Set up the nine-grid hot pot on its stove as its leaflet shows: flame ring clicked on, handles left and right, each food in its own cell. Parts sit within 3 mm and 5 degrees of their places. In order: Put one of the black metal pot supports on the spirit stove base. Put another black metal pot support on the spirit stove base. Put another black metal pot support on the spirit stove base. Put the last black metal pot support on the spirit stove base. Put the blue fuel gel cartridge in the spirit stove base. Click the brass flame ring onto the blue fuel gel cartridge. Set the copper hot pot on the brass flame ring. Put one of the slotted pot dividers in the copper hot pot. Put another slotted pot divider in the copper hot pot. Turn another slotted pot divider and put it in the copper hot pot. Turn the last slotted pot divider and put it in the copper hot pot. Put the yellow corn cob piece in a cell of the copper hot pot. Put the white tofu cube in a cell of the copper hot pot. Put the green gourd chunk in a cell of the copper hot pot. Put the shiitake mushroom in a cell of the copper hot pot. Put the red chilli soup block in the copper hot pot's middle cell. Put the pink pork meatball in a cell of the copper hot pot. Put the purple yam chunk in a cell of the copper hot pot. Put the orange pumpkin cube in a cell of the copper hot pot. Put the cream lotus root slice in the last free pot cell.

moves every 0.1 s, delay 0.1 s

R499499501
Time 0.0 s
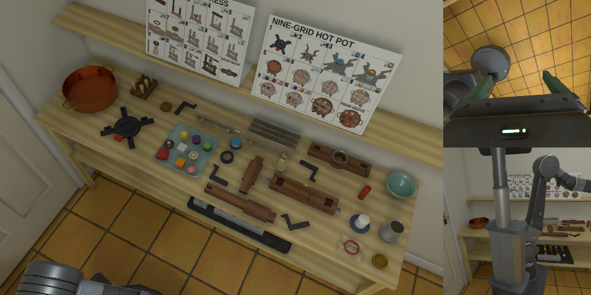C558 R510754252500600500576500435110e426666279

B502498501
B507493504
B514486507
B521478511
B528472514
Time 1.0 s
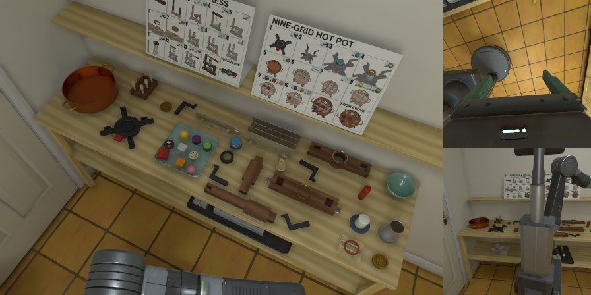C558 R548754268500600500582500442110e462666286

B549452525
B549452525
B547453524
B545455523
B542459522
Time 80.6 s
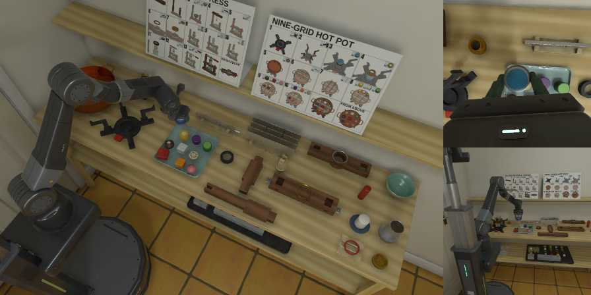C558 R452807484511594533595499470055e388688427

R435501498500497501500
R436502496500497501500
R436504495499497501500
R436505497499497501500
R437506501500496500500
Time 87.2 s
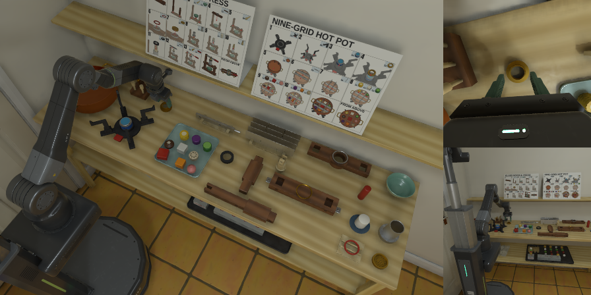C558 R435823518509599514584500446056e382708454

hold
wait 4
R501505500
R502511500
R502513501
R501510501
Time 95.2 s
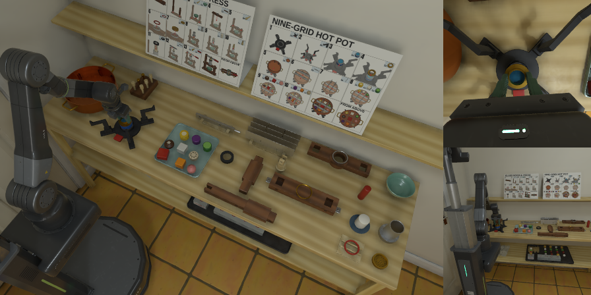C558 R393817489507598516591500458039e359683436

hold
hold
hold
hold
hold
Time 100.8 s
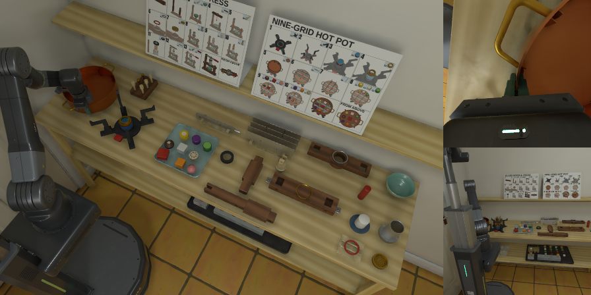C558 R344829509500600500492500600003e334697454

hold
hold
R500487498
R499474498500502501500
R496460499502505501500
R494448499505509500500
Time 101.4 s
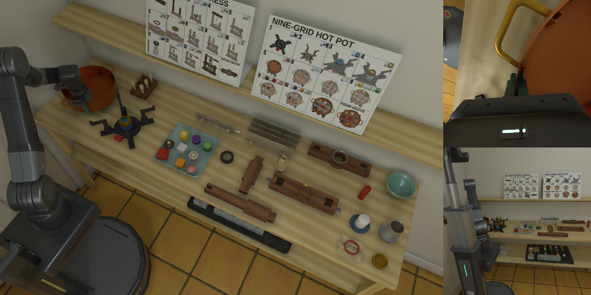C558 R344821508500600495496505600003e334693449

R492444495506513499500
R493448492505517500500
R499457489504522500500
R505465487504527500500
R512473485504529499500
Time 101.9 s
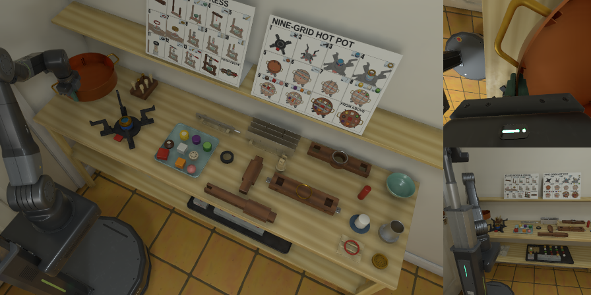C558 R342798503499600497533503594003e335680433

R517479483503529499500
R519485483503530499500
R520488483503530498500
R521491482503529497500
R522494481503529497500
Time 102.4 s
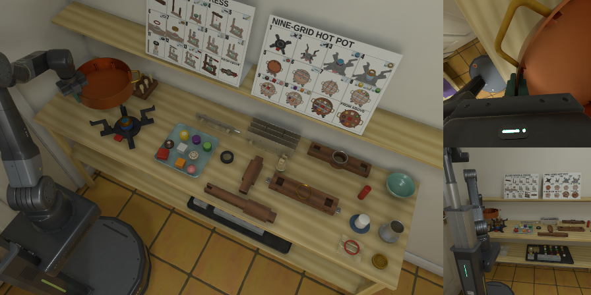C558 R352791493497600498579503561003e340674423

R521499481502529497500
R520503481501528497500
R517509484501523496500
R513514486501517496500
R508514492501510496500
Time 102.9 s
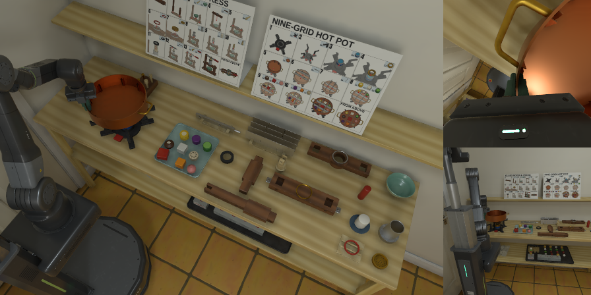C558 R361796485496600499598504517003e344673421

R504511496
R502505498
R501499498500500496500
hold
R501496499501500494500
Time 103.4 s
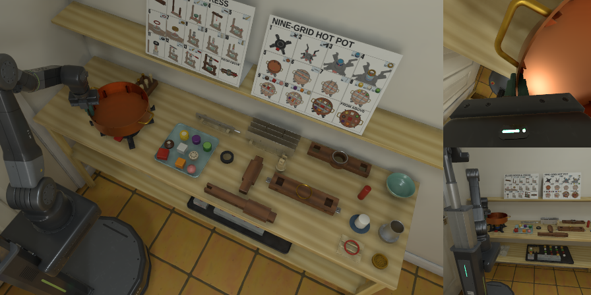C558 R361800484496600499599504513003e344674423

hold
hold
R502497499500500495500
hold
hold
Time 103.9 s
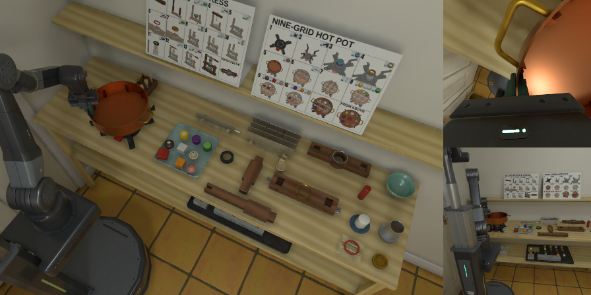C558 R361800484499600499599501514003e343674423

R501497499501499495500
R501499499
R501503499
R501506499
R502507499
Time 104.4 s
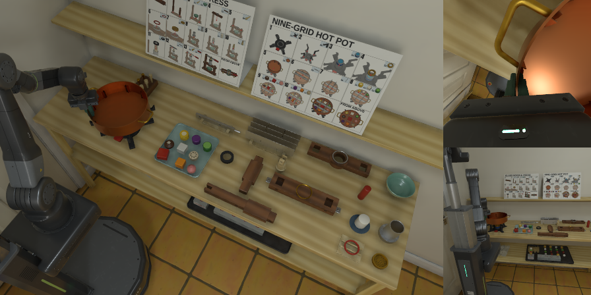C558 R361802484500600500599500515003e343675424

R501506498
R501503498
R501501499500500499519
hold
R502500499500500499500
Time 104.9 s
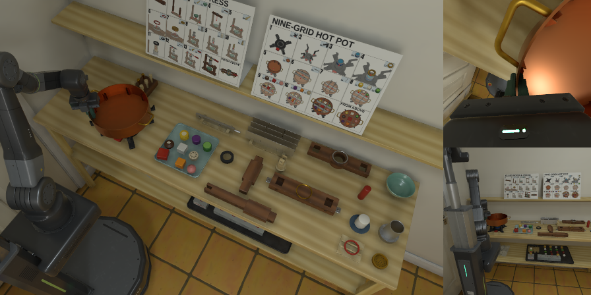C558 R361805484500600500599500515003e343676427

R501499499
hold
hold
hold
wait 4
R500489499
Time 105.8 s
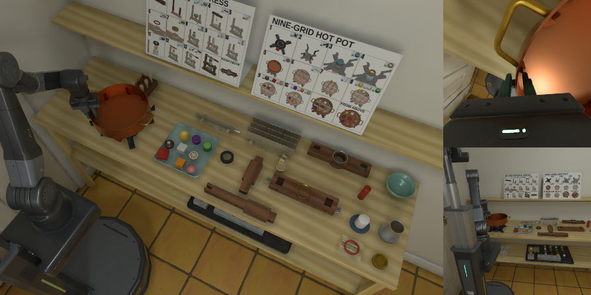C558 R362805484500600500599500515022e343676427

R500478499
R500474499
R500476499
R500476499
R501477499500500500496
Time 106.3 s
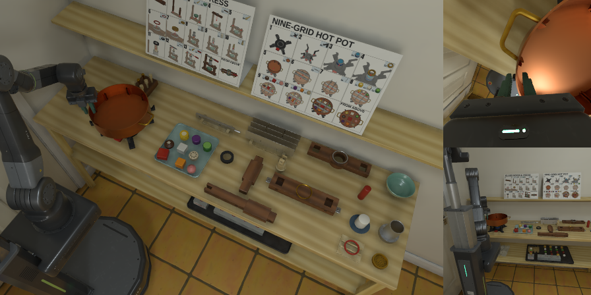C558 R362794484500600500599500515022e343672418

R507478500500499499500
R514479502500498497500
R525482504500496495500
R535486506500494493500
R546490508499492491500
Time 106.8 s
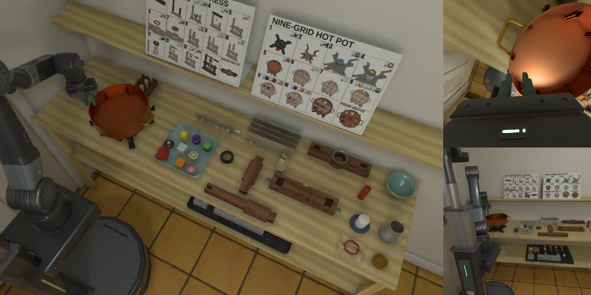C558 R370784485506600500598495519022e345670414

R554494509498491489500
R563499509496490488500
R567502507495489487500
R566505505495490488500
R562507502494491489500
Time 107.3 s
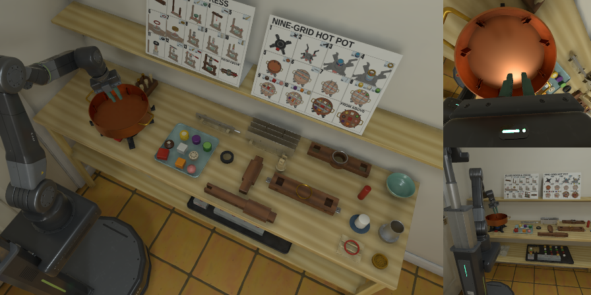C558 R401782490525597496590478537018e354675424

R557510500494492490500
R553511498494493492500
R550513495493493493500
R549515494493493493500
R548518493493494494500
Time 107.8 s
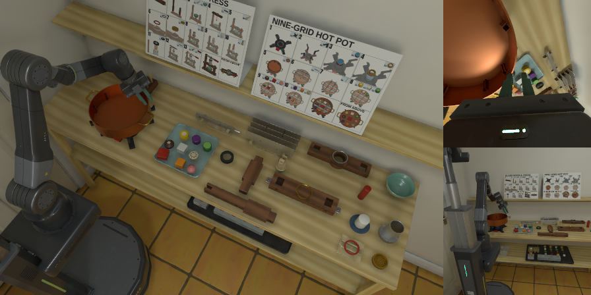C558 R431788490540591489580471552018e367684434

R547520491492494495500
R548523488491494496500
R549526486490494496500
R552530483489493497500
R554532480489493497500
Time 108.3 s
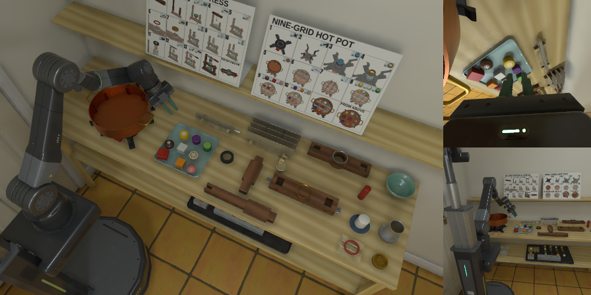C558 R457801484548585479571475566018e383697442

R556531479489493497500
R558528481488493497500
R562520485488492496500
R565511490489492494500
R567500494491492492500
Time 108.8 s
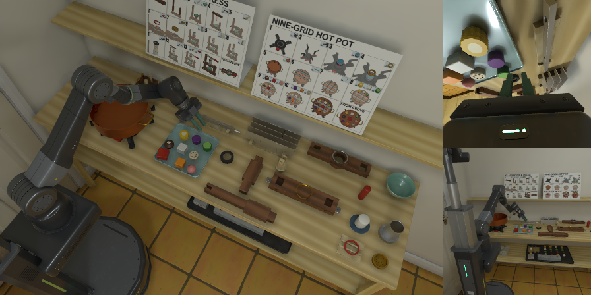C558 R490815475556577469561488579018e404717446

R568491496491492491500
R568484495491493491500
R566482494491494491500
R560485491491495491500
R552490489491495492500
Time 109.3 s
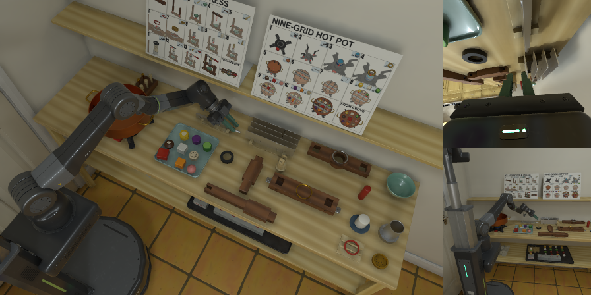C558 R526809472570562464549495587018e419738444

R538495491492496495500
R524498494495497497500
R510499498498498497500
R502498499
hold
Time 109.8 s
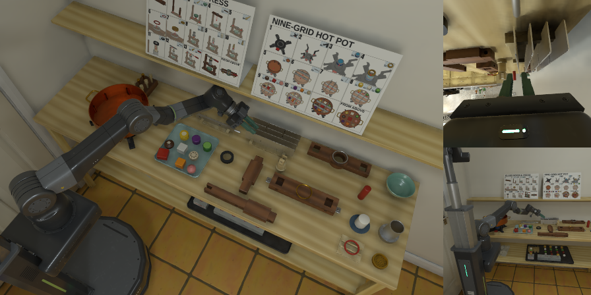C558 R541808468576553462545500589018e424750442

hold
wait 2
R498499500
R497499501
hold
hold
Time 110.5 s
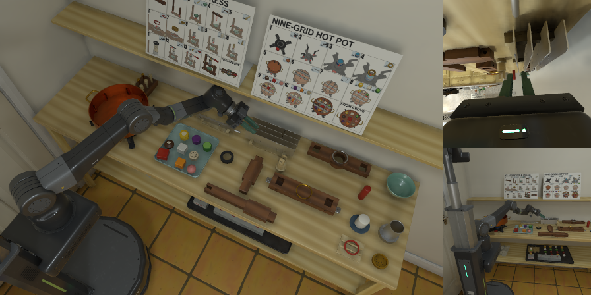C558 R541808469576553462545500590018e424750442

hold
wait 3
R495505503
R493512506500501500500
R494516504
R497516501
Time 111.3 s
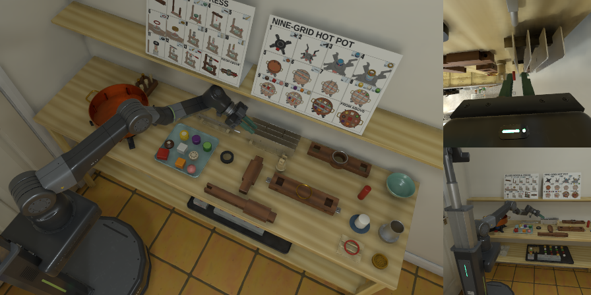C558 R539812471576553462545500589018e424753444

R499514499
R499513500
R498507500
hold
hold
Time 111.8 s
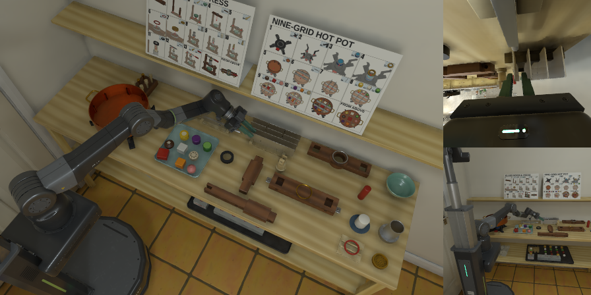C558 R539818471576553462545500589018e424757444

R499499499500500500482
hold
hold
hold
hold
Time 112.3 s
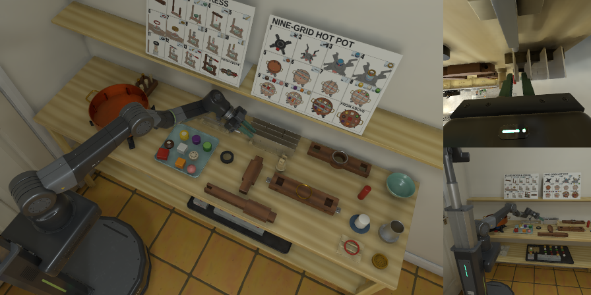C558 R539818471576553462545500589004e424757444

hold
hold
hold
R496498494
R493498488
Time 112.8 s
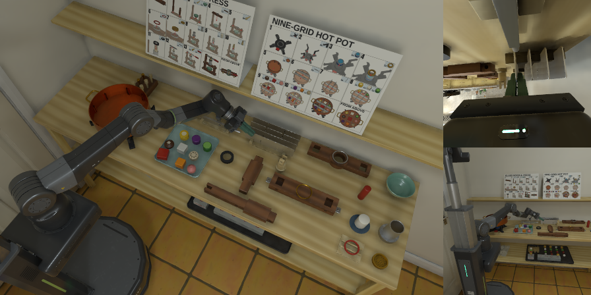C558 R539818470576553462545500589002e424755444

R491498484
R492499485
R495499492
R498498497500501500516
hold
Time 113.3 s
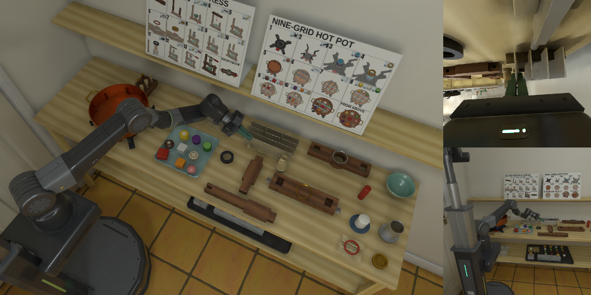C558 R536818465576553462545500589002e424747441

hold
hold
R498499500
hold
hold
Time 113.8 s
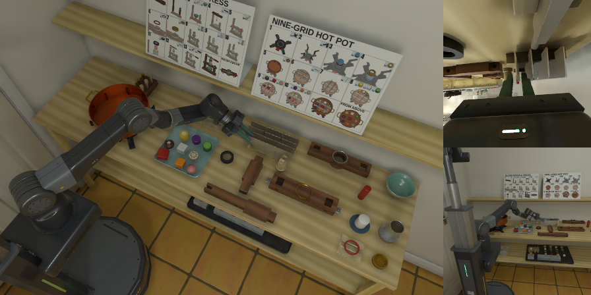C558 R536818465575553461546500589018e424747441

hold
R499489500
R499480499
R501475498501500502500
R505478496501500504500
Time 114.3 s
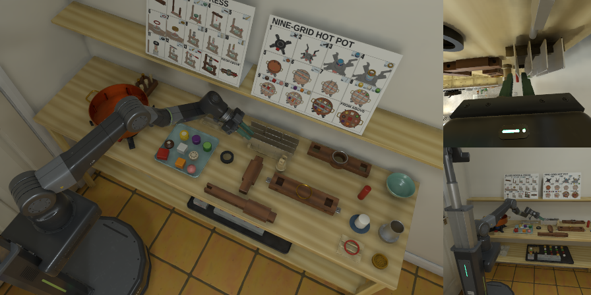C558 R537812465575554462546500589018e423743441

R510487494504500508500
R513496492506500511500
R512499493505500509500
R509500494503500505500
hold
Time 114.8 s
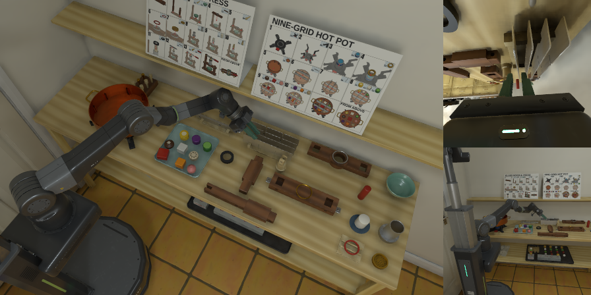C558 R543809462566567466546500589018e427748438

hold
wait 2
R499499499
hold
hold
R500498498
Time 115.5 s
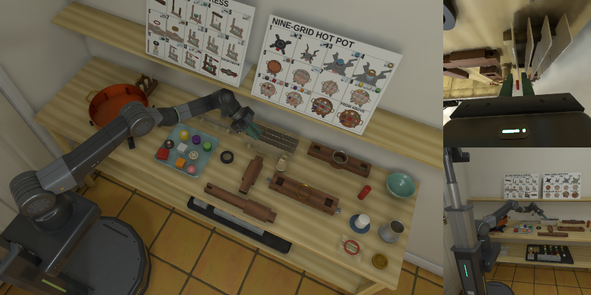C558 R543809461566567466546500589018e427748438

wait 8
R498498500
hold
hold
R498499500
hold
hold
hold
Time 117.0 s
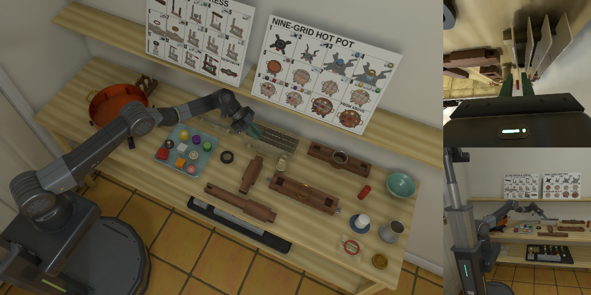C558 R543809461566567466546500589018e427748438

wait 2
R493505502
R489511505500499500500
R491515505
R495517501
R498517499
